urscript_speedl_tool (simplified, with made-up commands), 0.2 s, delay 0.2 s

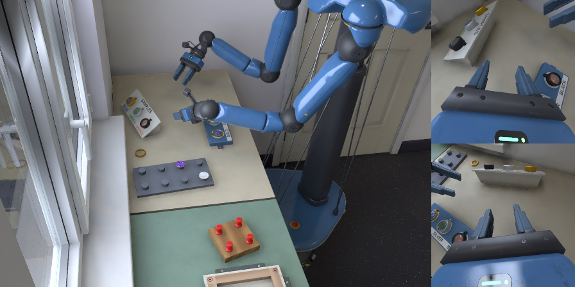R -111 1119 1721, -52 60 -61, -76 0 65, 45. L -89 1147 1511, -49 58 65, 79 -1 61, 57. Base. Camera 1238, 3 65 76, 100 -4 0

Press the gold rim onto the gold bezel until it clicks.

right: speedl(in_tool([0.000, 0.000, 0.000, 0.00, 0.00, 0.00]), a=5)
right: rq_move(133)
left: speedl(in_tool([0.008, -0.186, -0.011, 0.58, 0.06, -0.35]), a=5)
left: rq_move(99)
set_base([0.000, 0.000, 0.00])
